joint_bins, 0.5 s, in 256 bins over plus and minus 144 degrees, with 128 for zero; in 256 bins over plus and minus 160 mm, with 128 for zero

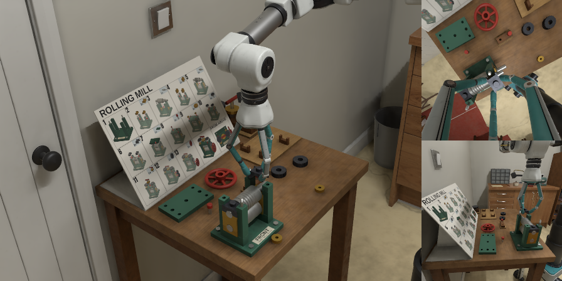R joints 81 25 -97 94 -99 80 63, 468 1 162, 0 0 -100, -99 -12 0, 34, tips 0 -20 199, 24 14 204, -17 15 199. Torso joints 532. Base. Camera 198 1083 972, 28 -79 -54, -95 -30 -6

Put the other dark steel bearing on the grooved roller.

128 128 128 128 128 128 128 29 128 128 128 128 128 128 128 128 128 128 128 128 128
